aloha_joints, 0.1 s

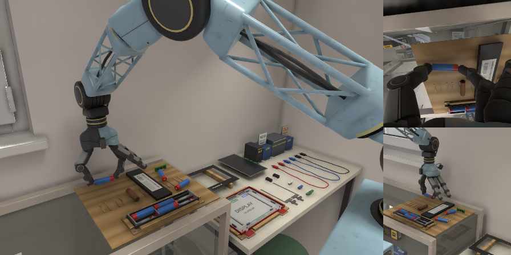R joints -34 54 -33 78 29 58 103, 832 192 49, -1 -3 -100, -29 -96 4, 61, tips 0 -48 176, 30 126 155, 0 37 179, -30 126 155. Torso joints 646. Camera 106 544 465, 65 -69 -31, -73 -69 1
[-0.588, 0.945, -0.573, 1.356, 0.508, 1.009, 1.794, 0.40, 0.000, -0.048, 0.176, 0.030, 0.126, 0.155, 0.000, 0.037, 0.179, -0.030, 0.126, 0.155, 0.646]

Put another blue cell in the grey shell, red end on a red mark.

[-0.618, 0.889, -0.579, 1.432, 0.493, 0.991, 1.778, 0.30, 0.000, -0.044, 0.176, 0.030, 0.126, 0.156, 0.000, 0.030, 0.178, -0.030, 0.126, 0.156, 0.646]
